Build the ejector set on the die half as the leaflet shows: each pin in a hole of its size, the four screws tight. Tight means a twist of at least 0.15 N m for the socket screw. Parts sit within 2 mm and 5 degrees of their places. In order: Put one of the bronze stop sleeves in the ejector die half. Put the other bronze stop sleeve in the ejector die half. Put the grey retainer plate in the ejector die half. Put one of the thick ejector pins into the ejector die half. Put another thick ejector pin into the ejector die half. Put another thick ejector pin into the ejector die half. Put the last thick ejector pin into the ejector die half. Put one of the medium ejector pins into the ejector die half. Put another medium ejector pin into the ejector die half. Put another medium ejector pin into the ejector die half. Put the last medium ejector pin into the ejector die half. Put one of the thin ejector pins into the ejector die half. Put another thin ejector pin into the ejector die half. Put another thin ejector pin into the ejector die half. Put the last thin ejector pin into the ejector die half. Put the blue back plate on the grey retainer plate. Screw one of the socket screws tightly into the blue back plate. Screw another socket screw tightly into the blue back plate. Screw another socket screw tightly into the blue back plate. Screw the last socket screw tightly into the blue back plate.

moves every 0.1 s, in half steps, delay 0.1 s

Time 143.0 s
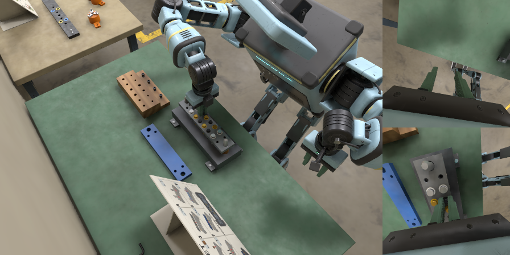C555 R507733426499600500582501558010e476670496 L592717361500600500435500576042e662689347

R500500500500500500510
R500500500500500500506
hold
hold
hold
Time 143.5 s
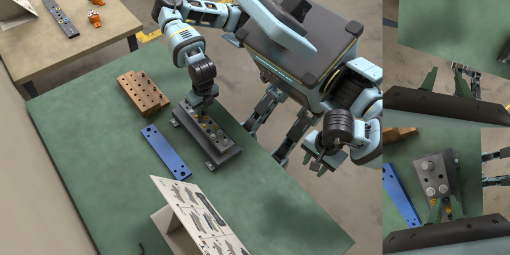C555 R507733426499600500582500558020e476670496 L592717361500600500435500576042e662689347

hold
hold
hold
R500488500
R500464500
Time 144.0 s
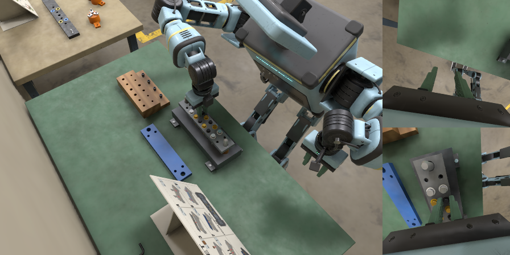C555 R507733426499600500582500558016e476670496 L592717361500600500435500576042e662689347

R484450488500500500540
R456452466500500500540e511486485
R434466447500500500540e511496472
R421484434500498500540e511510459
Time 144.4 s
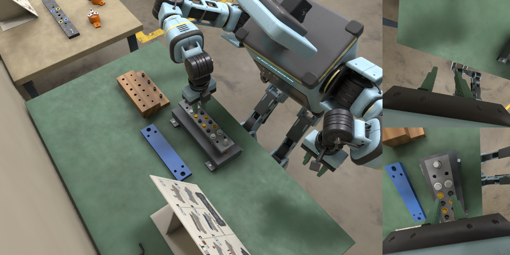C555 R503724423500600500582500558033e478667496 L592717361500600500435500576042e662689347

R414498430500498500527e512518446
R414500430
R416510434
R423526439
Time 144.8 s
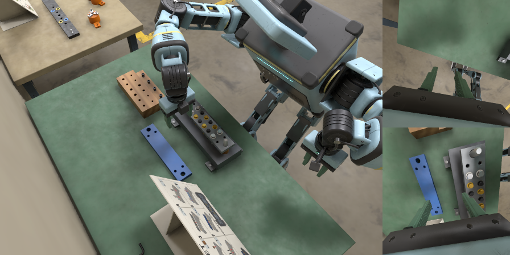C555 R485721408501600500581499558075e481670485 L592717361500600500435500576042e662689347

R443548453
R468572474
R487576490
R496564498
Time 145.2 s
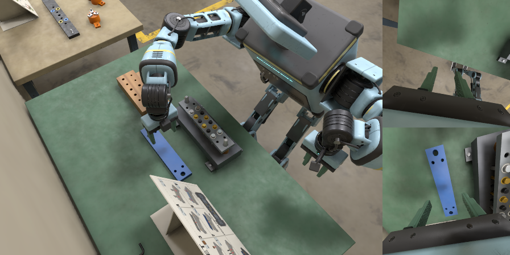C555 R473731398501600501581499558075e483679475 L592717360500600500435500576042e662689347

R500542500
R500520500
hold
hold
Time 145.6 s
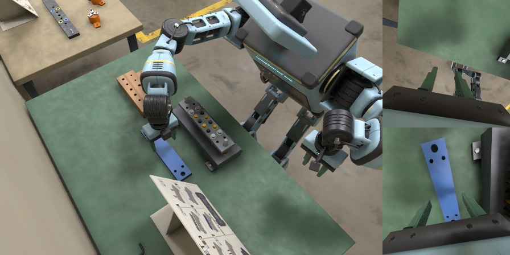C555 R472741398500600500581500558075e482684474 L592717361500600500435500576042e662689347

hold
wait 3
R501524498
R501546498
R501556498
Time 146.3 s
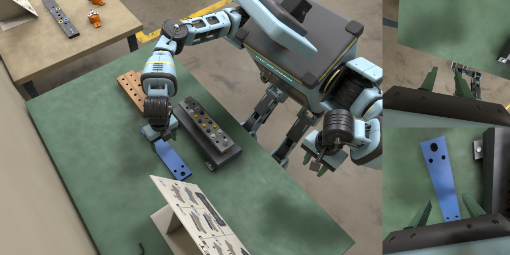C555 R472745398500600500581500558075e482685474 L592717361500600500435500576042e662689347

R499554497
R501548498500498500500e500516496
R500536500
R500518500
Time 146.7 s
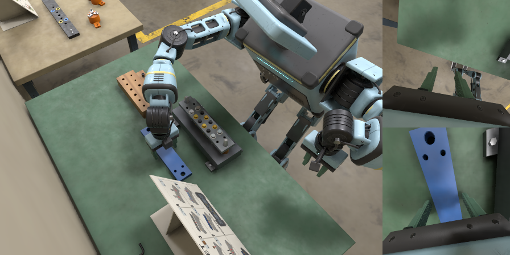C555 R472755397500600500581500559075e481690473 L592717361500600500435500576042e662689347

hold
R500500500
R500500500500500500460
R500500500500500500460
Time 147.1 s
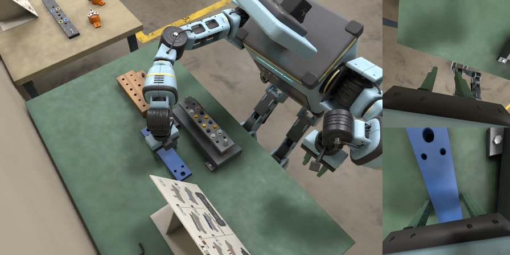C555 R472757398500600500581500559072e481691473 L592717361500600500435500576042e662689347

R500500500500500500460
R500500500500500500490
R500492500500500500490
R500476500500500500490
R500448500
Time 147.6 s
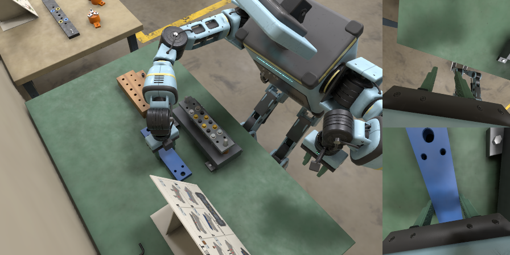C555 R472757398500600500581500559058e481691473 L592717361500600500435500576042e662689347

R501414498
R503380499
R503372499
R511380505
